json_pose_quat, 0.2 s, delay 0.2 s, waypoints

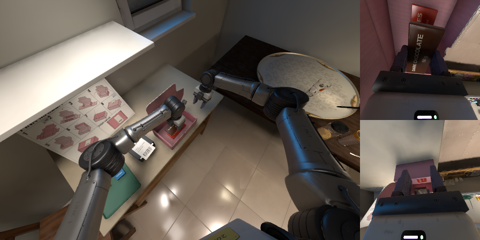R 586 -298 891, -14 27 -95, -88 -47 0, 44. L 514 -115 877, -1 1 -100, -88 -47 1, 52. Base. Head -22 61. Camera 220 -25 1490, 44 -18 -88, -37 -93 0
{"right": {"position": [0.586, -0.298, 0.891], "rotation": [0.082, -0.847, 0.509, 0.131], "gripper": 0.044}, "left": {"position": [0.514, -0.115, 0.877], "rotation": [0.000, -0.858, 0.514, 0.008], "gripper": 0.052}, "base": [0.000, 0.000, 0.000], "head": [-0.383, 1.072]}

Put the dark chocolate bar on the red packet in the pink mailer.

{"right": {"position": [0.585, -0.299, 0.891]}, "left": {"position": [0.520, -0.123, 0.869], "rotation": [0.002, -0.856, 0.518, 0.004], "gripper": 0.048}, "base": [0.000, 0.000, 0.001]}
